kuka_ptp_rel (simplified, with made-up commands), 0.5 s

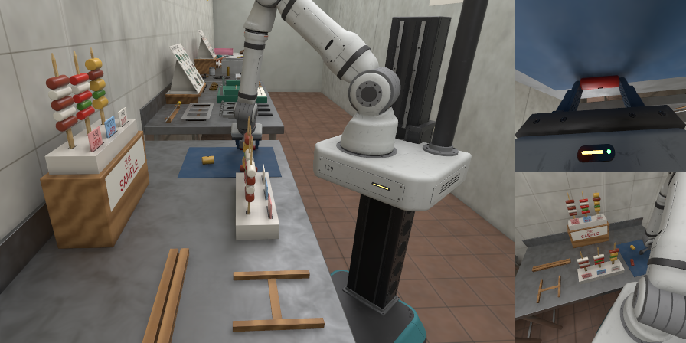R joints 74 46 125 -109 36 -13, 72 -496 19, -44 -46 -77, 72 -70 0, 62. Torso joints 532. Base. Camera 908 454 451, -63 -67 -39, -73 68 1

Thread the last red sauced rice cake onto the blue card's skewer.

PTP_REL {A1 -1.45, A2 -4.20, A3 0.89, A4 7.53, A5 -0.36, A6 -5.73}
GRIP(53.2)
